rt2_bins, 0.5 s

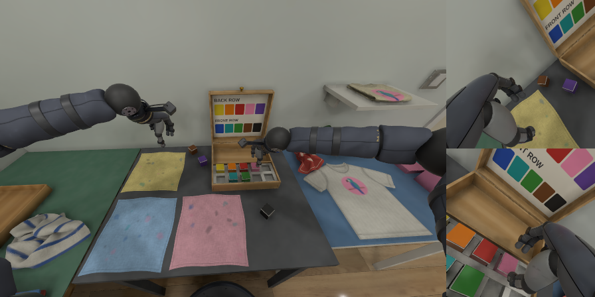R 600 -97 896, 0 0 -100, 99 13 0, 41, tips 15 19 124, 24 75 125, 6 75 125, -10 40 66, -21 39 59. L 559 259 1022, 0 0 -100, -100 0 0, 51, tips 15 -14 124, 24 -80 126, 7 -81 125, -10 -40 65, -21 -39 59. Base. Head 5 42. Camera 134 7 1370, 74 7 -67, 9 -100 0

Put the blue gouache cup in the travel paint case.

0 171 95 149 128 128 121 140 128 127 128 128 129 128 128 130 128 128 128 128 128 128 128 128 128 128 128 128 128 118 128 128 128 128 128 128 128 128 128 128 128 128 128 128 128 128 128 128 128 128
